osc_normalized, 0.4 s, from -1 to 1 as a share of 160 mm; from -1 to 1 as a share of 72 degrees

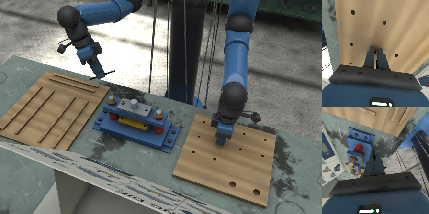R 399 -245 129, 12 37 -92, -93 -27 -23, 5. L 510 223 20, 0 0 -100, 100 -5 0, 12. Base. Camera 1111 138 842, -64 -14 -75, -22 98 1

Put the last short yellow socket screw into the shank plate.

[-0.004, 0.002, 0.000, -0.002, -0.002, 0.004, 1.00, 0.000, 0.000, 0.064, 0.000, 0.000, 0.000, 1.00, 0.000, 0.000, 0.000]
